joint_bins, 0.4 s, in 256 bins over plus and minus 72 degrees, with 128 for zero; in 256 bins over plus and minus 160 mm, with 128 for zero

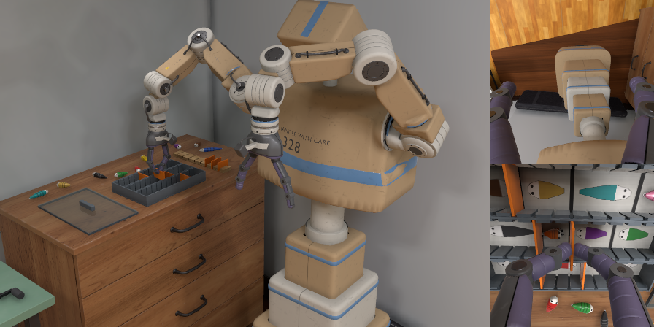R joints 42 122 -77 110 -51 12 85, 107 -625 63, 3 0 -100, 100 1 3, 0, tips 0 -7 145, 0 6 146. L joints 143 -5 -126 77 -63 58 -100, 401 81 294, 0 0 -100, 0 -100 0, 126, tips 0 75 146, 0 -74 147. Torso joints 461. Base. Camera 1336 832 856, -70 -60 -38, -65 76 0

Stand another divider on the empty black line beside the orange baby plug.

129 124 121 126 133 124 127 0 128 128 128 128 128 128 128 128 128 128 128 128 128 255 128 128 128 128 128 128 128 128 128 128
